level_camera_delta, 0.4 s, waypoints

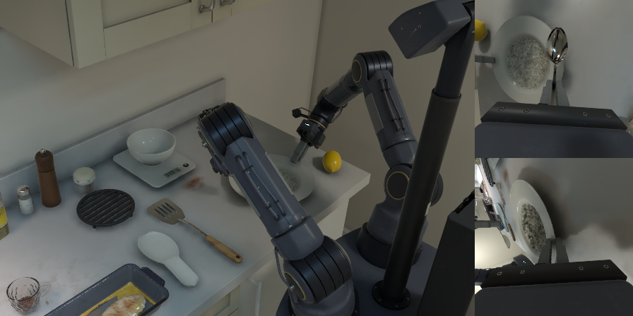R 228 1027 1506, -48 66 -57, 42 75 51, 9. L 51 970 1323, 35 92 17, -56 35 -75, 7. Camera 1054, 2 56 83, 100 -4 0

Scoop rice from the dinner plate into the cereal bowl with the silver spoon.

R500501500501500499497 L511492555528481489493
